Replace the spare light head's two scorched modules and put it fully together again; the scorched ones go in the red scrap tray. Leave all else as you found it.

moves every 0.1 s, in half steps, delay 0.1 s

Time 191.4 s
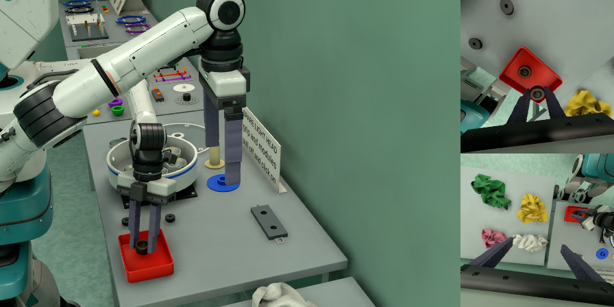C528 R492622463500600500473500596128e429589441 L446707512491597477593500464036e425625596

L506536502500492500500
L502540501500496500500
L500536500
L500528500
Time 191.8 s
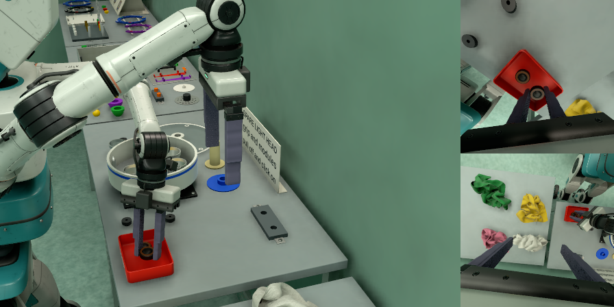C528 R492622463500600500473500596128e429589441 L447714512492597477595501470036e426629595

L500518500500500500510
L500508500
L500504500
hold
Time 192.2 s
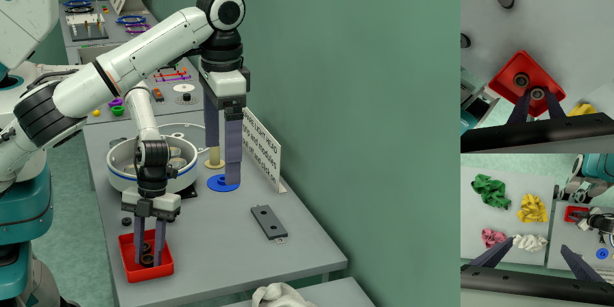C528 R492622463500600500473500596128e429589441 L447718512492597477595501470046e426631595

hold
hold
L500488500
L500476500
